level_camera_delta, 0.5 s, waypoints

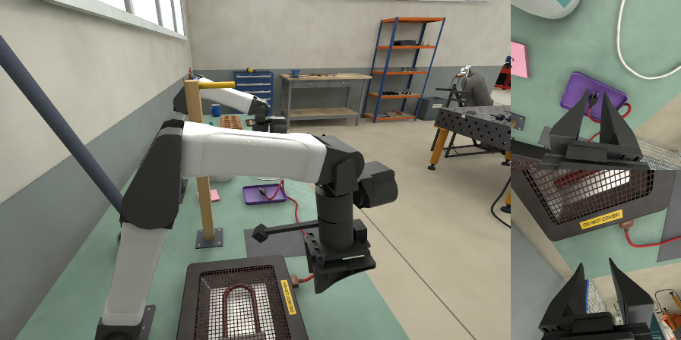R 113 393 322, 17 98 -2, -4 3 100, 44. L -4 421 869, -1 100 0, 91 1 41, 26. Camera 513, 0 44 90, 100 1 0

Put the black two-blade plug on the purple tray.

R500500500500500500500 L487471514492500497500
